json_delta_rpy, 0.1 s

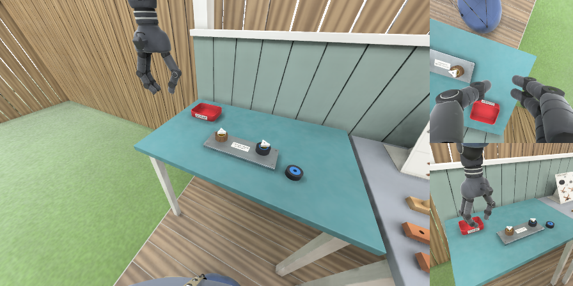R 620 311 266, 0 0 -100, 0 100 0, 40, tips 0 -32 177, 15 31 178, -15 31 178. Camera 138 17 454, 74 15 -65, 20 -98 0

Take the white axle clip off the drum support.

{"arm": {"position": {"x": 1.1, "y": -9.6, "z": -0.2}, "grip": 0.38, "thumb": {"thumb_x": 0.0, "thumb_y": -3.5, "thumb_z": -5.5}, "index": {"index_x": 0.0, "index_y": 2.0, "index_z": -9.0}, "middle": {"middle_x": 0.0, "middle_y": 2.0, "middle_z": -9.0}}}
